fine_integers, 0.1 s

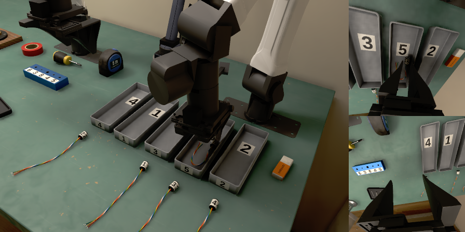R 247 -87 153, 3 3 -100, -2 100 3, 75. L 223 251 34, 1 15 -99, 2 99 15, 19. Camera 672 405 450, -68 -38 -62, -52 85 4
24669,-8678,15345,-338,31072,520,7500,22336,25072,3395,281,31243,2354,1919

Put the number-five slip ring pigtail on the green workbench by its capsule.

24668,-8682,15346,-335,31071,520,7500,22307,25268,2402,257,31238,2347,1947
